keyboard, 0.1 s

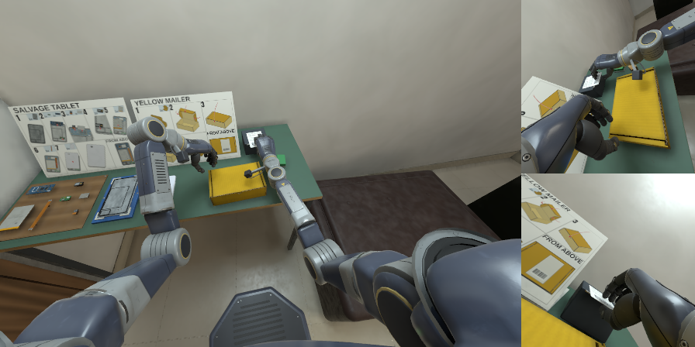R -13 535 625, -21 60 77, -16 -80 58, 13, tips 15 34 123, 21 62 124, 4 63 124, -13 65 122, -27 67 109. L -199 478 438, 0 100 0, -70 0 -71, 29, tips 15 -25 124, 21 -69 125, 4 -69 125, -13 -70 122, -28 -72 109. Base. Camera 616, 0 76 65, 100 0 0

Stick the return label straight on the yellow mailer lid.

R> z6 thumb 0 2 0 index 0 -2 0 middle 0 -2 0 ring 0 -2 0 little 0 -2 0
